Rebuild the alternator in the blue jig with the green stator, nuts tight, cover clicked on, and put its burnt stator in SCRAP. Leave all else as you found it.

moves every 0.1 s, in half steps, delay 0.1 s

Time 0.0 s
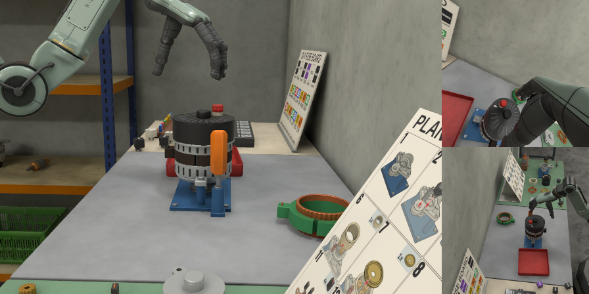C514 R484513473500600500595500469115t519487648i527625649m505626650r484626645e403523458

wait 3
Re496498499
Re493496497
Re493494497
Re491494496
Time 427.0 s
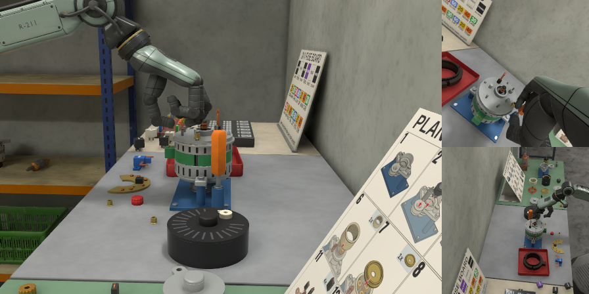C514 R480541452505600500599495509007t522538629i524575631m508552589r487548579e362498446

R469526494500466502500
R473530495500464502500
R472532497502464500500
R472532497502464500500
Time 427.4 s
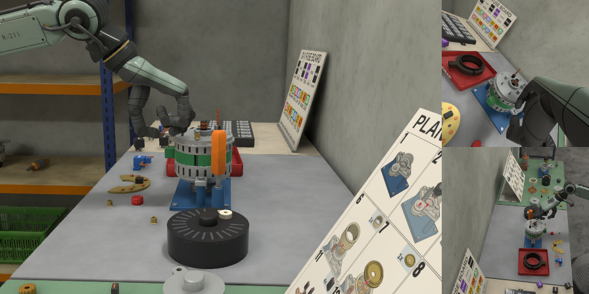C514 R473546451505600501594495535007t522538629i524575631m508552589r487548579e359498446

R474532497500464500500
R474532497500464500500
R474532497500464500500
R474532497500464500500
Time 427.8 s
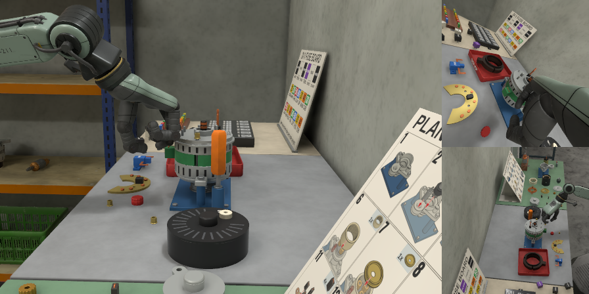C514 R467553451505600503580494559007t522538629i524575631m508552589r487548579e359498446

R474532495500466502500
R476530495500466502500
R476530497500464500500
R474532497500464500500
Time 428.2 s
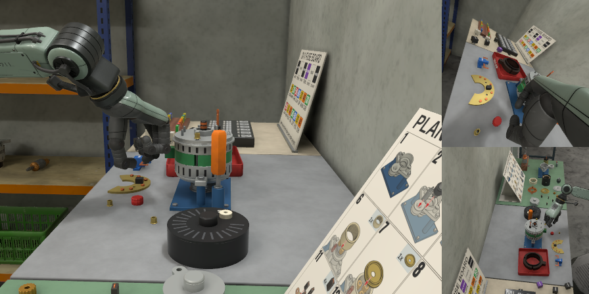C514 R461560450503600504562495579007t522538629i524575631m508552589r487548579e362498444

R473532495500464502500
R472532497500464502500
R474532497500466500500
R478530498500470500500
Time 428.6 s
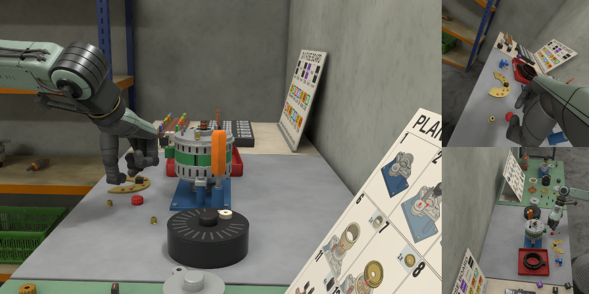C514 R455567449502600505537495593007t522538629i524575631m508552589r487548579e367498443

R482522499500478502500
R488512498500486502500
hold
R498502500500498500500
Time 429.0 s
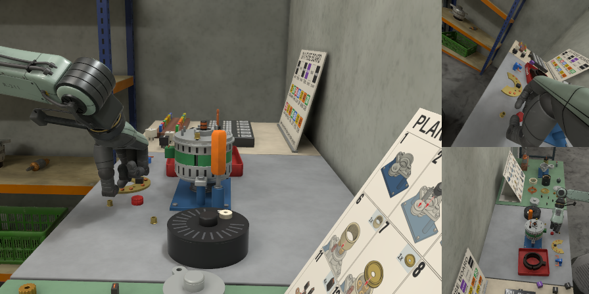C514 R451572449501600505520494598007t522538629i524575631m508552589r487548579e370497442

hold
hold
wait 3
R494508501
R487518502
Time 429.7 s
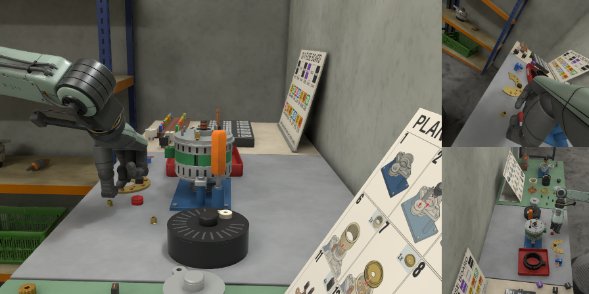C514 R451572449501600505519494598007t522538629i524575631m508552589r487548579e370497441

R485524503
R485524503
R489520502
R496512501
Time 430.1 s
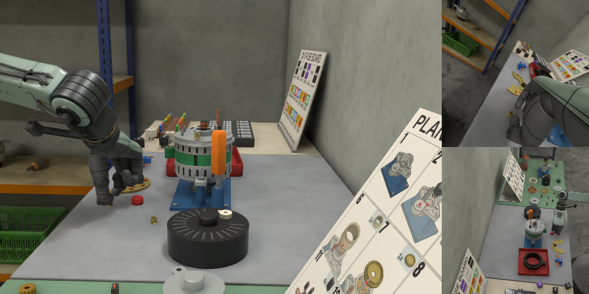C514 R448577449501600505520494598007t522538629i524575631m508552589r487548579e368497442

R500510500
R500508500
R500504500
hold
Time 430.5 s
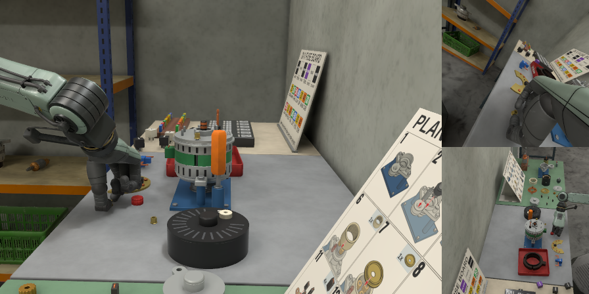C514 R447580449501600505520494598007t522538629i524575631m508552589r487548579e369497442

R500500500t500501500i500498500
Rt501505500i501495500
hold
Rt500503500i500495500
Rt499502500i500495500
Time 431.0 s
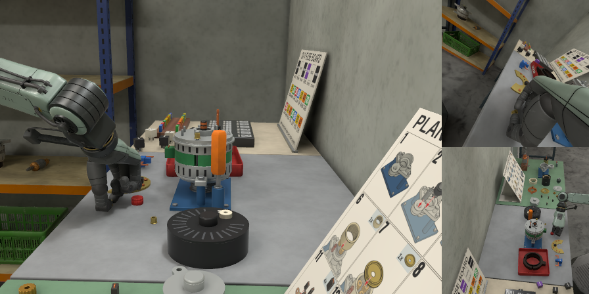C514 R447580449501600505520494598001t523541629i524571631m508552590r487548579e369497442

Rt500502500i501495500
Rt500499499i500499499
Rt501502498i501498498m500500498r500500498
Rt501504497i501496497m500499496r500500496
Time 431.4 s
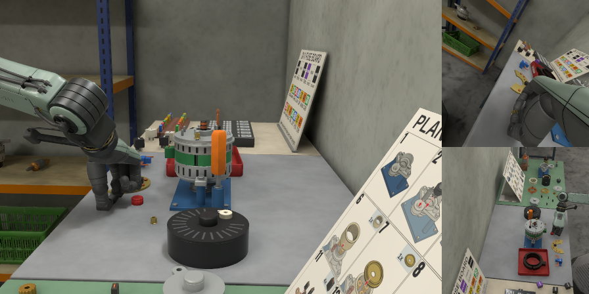C514 R447580449501600505520494598000t522542629i525568631m508552590r487548579e369497442

Rt501505498
Rt501506498i501495498m500500496r500500496
Rm500500496r500500497
Rm500500496r500500497
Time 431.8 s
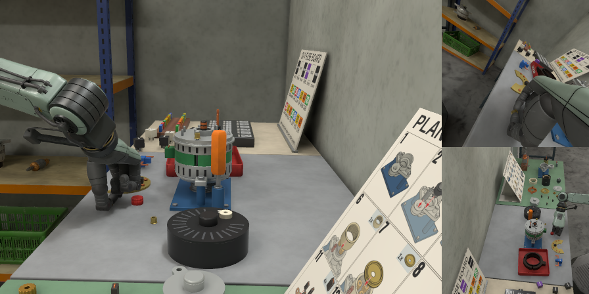C514 R447580449501600505520494598000t523542628i525568630m508552585r487548575e369497442

Rm500500496r500501497
hold
R500498500m500500496r500501497
R500490500t500504498i500495498m500501497r500501497
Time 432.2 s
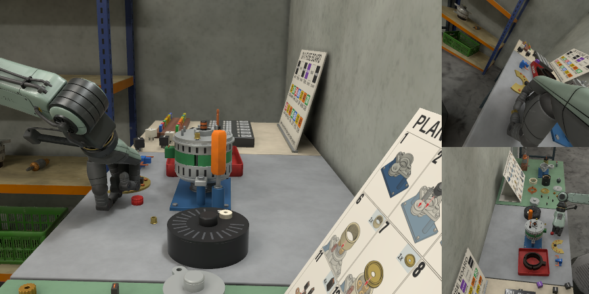C514 R447580449501600505520494598000t523543628i525568631m508552580r487549571e369497442

R504478501i500496498
R515462505t500503499m500502499r500502499
R529446510r500501500
R542430512i501497499m500500501
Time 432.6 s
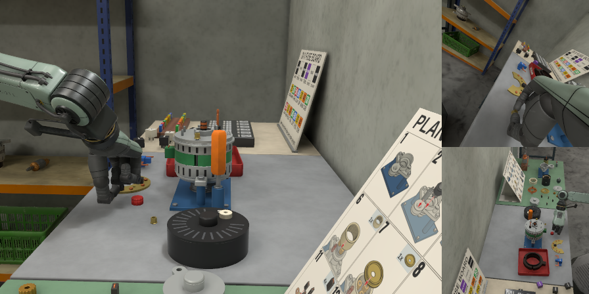C514 R449575450501600505519495598000t522542628i525568631m508553577r487551568e368497442

R552418516r500500501
R554414516i500497499
R554412516t501503499m500500501r500499501
R552412516r500499501
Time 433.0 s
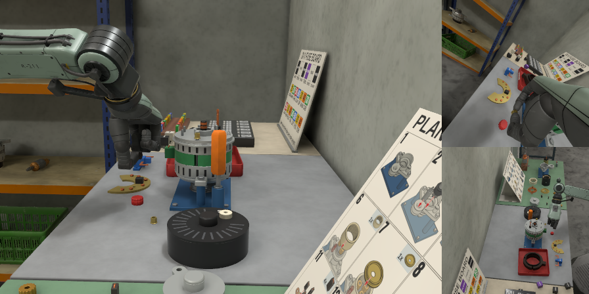C514 R459558453501600505519495598000t522542629i525568631m508553578r486551569e375496441

R554414516m500500501
R560418518m500500501r500500501
R566424519
R577440523
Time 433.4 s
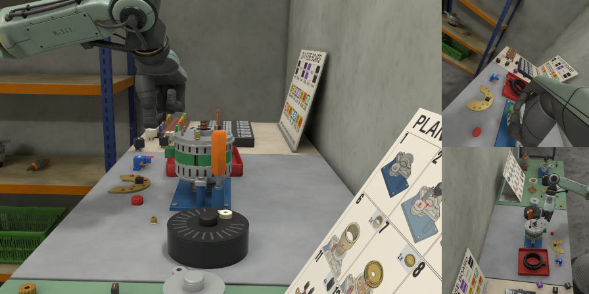C514 R471539457501600505520495598000t523542629i524567631m508553579r487550570e386493440

R588458527
R594478528
R596492529
R587502525
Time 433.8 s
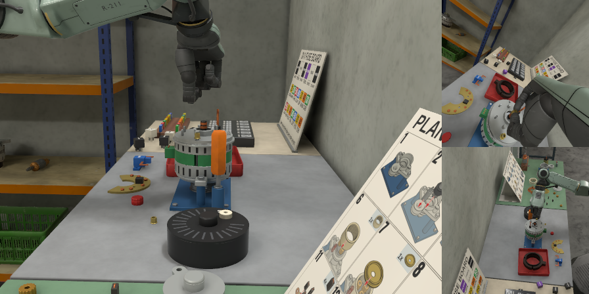C514 R490529462501600505519495598000t523542629i524567631m508553579r486550570e405485440

R571512522
R544532513
R519550506
R506552501
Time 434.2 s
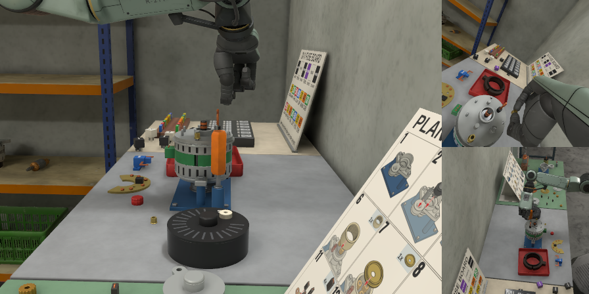C514 R506532467500600505519495598000t523542629i524567631m508553579r486550570e419476441

R500542500
R498530500
R498522500
R498512500
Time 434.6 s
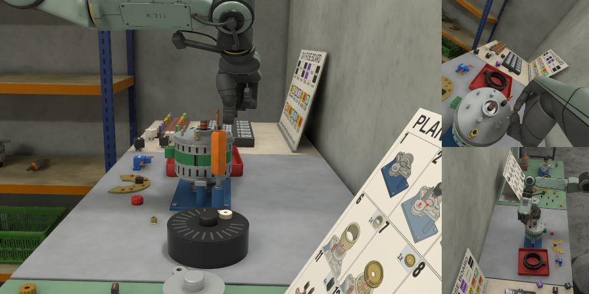C514 R506541467501600506519494598000t523542629i524567631m508553579r486550570e420475441

hold
R500500500
hold
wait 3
R500506498
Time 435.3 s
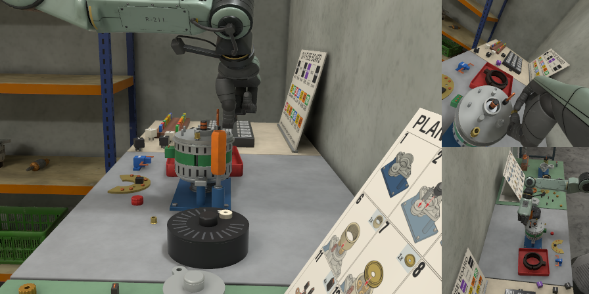C514 R506543467501600505520494598000t523542629i524567631m508553579r486550570e420475441

R500510498
R500510498
R500508500
R498504500
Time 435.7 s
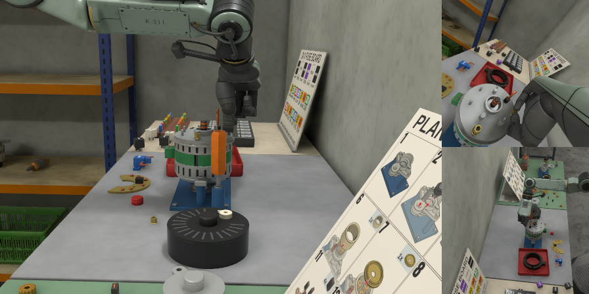C514 R506545467501600505520494598000t523542629i524567631m508553579r486550570e421475440

R498502502
hold
R502502502
R504502501
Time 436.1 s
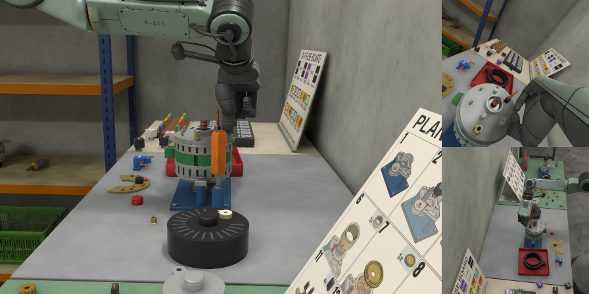C514 R506545467501600505520494598000t523542629i524567631m508553579r486550570e420475440

R504500499
R501500496
R499500496
R496500497
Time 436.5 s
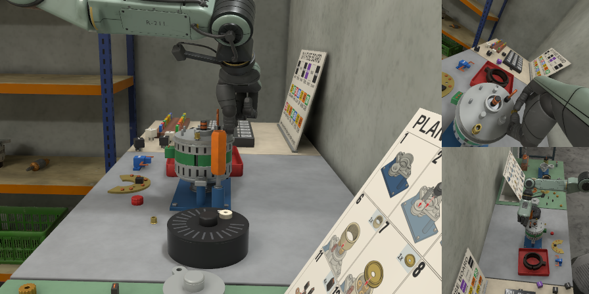C514 R507545467501600505519494598000t523543629i524568631m508553579r486550570e421474440

hold
R498504500
R500504500
R500504500
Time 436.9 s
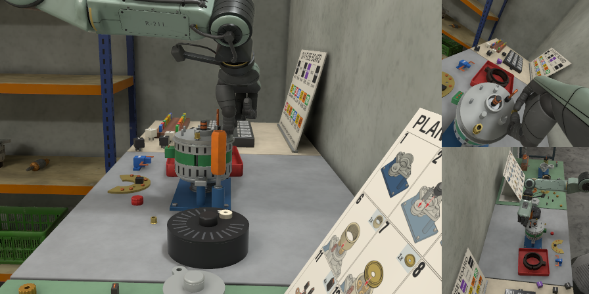C514 R506546467501600505520494598000t523543628i524568631m508553579r486550570e421474440

R500502500
R500496500
R500492500
R500488500
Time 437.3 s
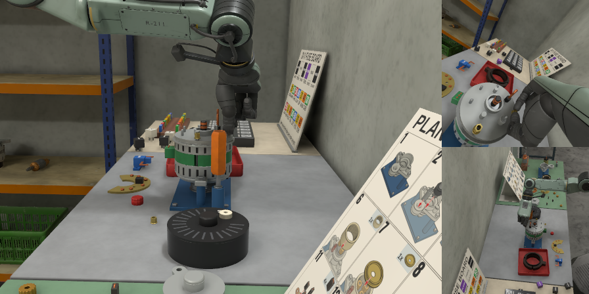C514 R507545467501600505520495598000t523543629i524568631m508553579r486550570e421474440

R500486500
Ri501495497m500500501
R498496500t500502499i501497498
R498500500t499502499
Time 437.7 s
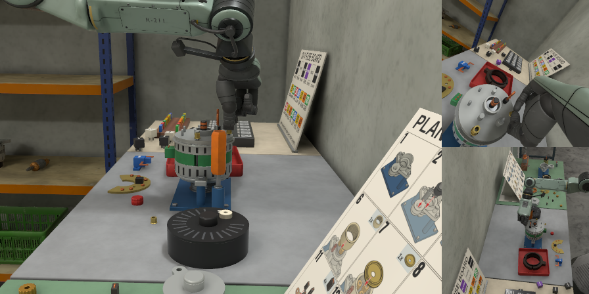C514 R507543467501600505520494598000t523545628i525566630m508553580r486550570e421475440

Rt499501500i500499500
Rt499498502i499502502m500499503r500499504
Rt500502501i500499501m500499510r500498509
Rt500504501i500498501
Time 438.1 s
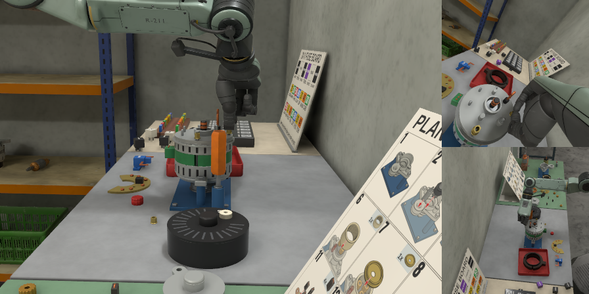C514 R506543467501600505520494598000t522545628i525565630m508552582r487550573e420475440

Rt500498500i499505500m500500503
Rt500493500i499511500m500501501
Rt500491500i498513500
Rt500493500i499507500
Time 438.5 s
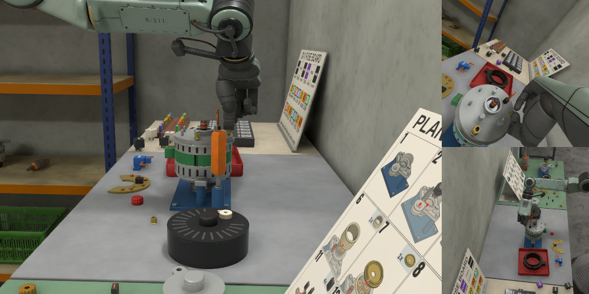C514 R506543467501600505520494598001t522542629i524572630m508552589r487548579e420475440

Ri500501500
Rt500499500i500499500
hold
hold
R500492500
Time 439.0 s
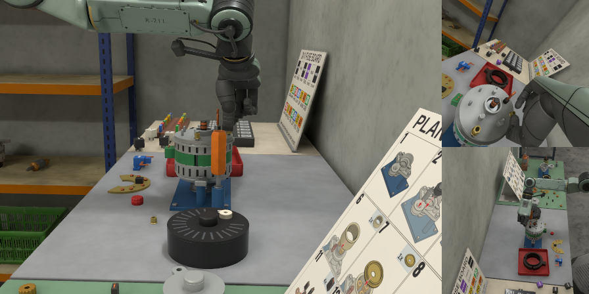C514 R506543467501600505520494598008t522538629i524575630m508553589r487548579e420475440

R500484500
R500478500500502500500
R498476498498504498500
R488480490497510495500
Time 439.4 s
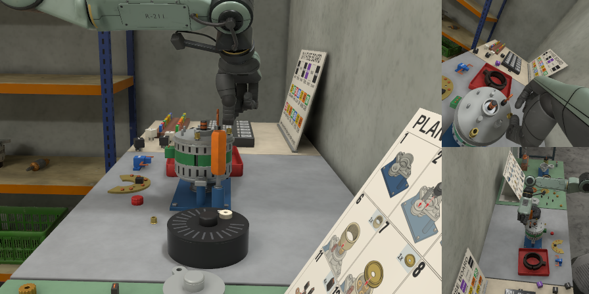C514 R506540467502600505521495598008t522538629i524576630m508553589r487548579e420475441

R478484477495516493500
R464490465493520493500
R456496453494522491500
R450502443492526490500
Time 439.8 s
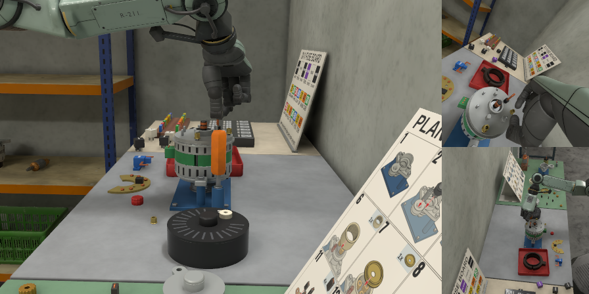C514 R501537461507600501533497595008t522538629i524576630m508553589r487548579e409483440

R443502438490528488500
R441506438490530488500
R442514440488532488500
R449528445488532488500
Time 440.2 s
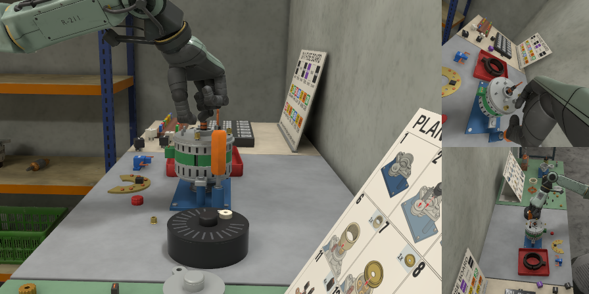C514 R489537447516598491552499585008t522538629i524575630m508553589r487548579e388493440

R456542451488530488500
R463558460488530488500
R468572467488532488500
R473580472489532486500
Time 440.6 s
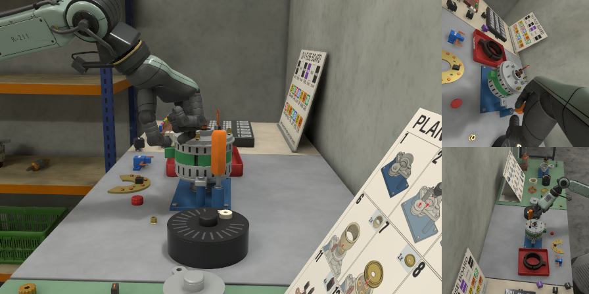C514 R480547436521595479571500570008t522538629i524575630m508553589r487548579e368497443

R474584475489532486500
R476582477488528488500
R479574480490524488500
R485558485492520490500
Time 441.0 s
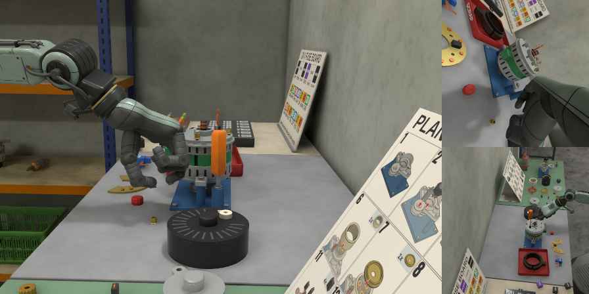C514 R475565430524591467585497553008t522538629i524575630m508553589r487548579e355498447

R490538490495514493500
R495520495497508495500
R496508499
hold
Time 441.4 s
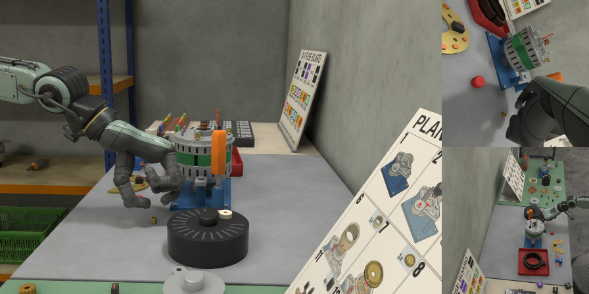C514 R473571428525589462589494545008t522538629i524575630m508553589r487548579e352498447

hold
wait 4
R500510498
R501520496
R501524496
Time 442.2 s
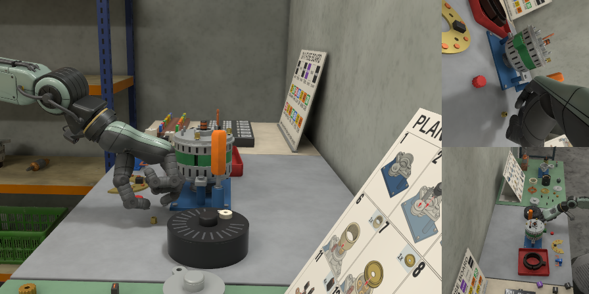C514 R472572428525589462589495545008t522538629i524575630m508553589r487548579e352498447

R498524498
R500518500
R500512500
R500508500
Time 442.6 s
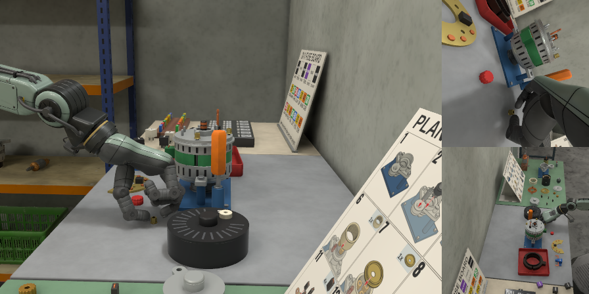C514 R472577427525589461589495545008t522538629i524575630m508553589r487548579e353498447

R500508500
hold
hold
Rt500501500i500498500
Rt500504500i500495500
